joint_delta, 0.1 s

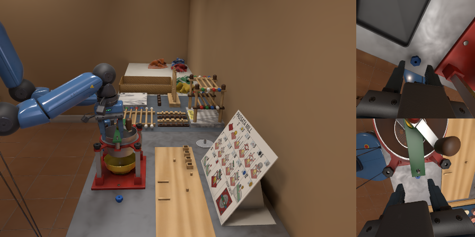R joints -23 21 94 0 -110 -66, 531 -29 240, 8 2 -100, 100 -3 8, 52. L joints 11 8 79 0 -87 0, 478 290 57, 0 0 -100, 19 -98 0, 46. Torso joints 824. Base. Camera 573 -968 683, 19 91 -37, 98 -19 4

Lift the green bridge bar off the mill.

R444535496496469565502 L500501498500501500500 B500500500
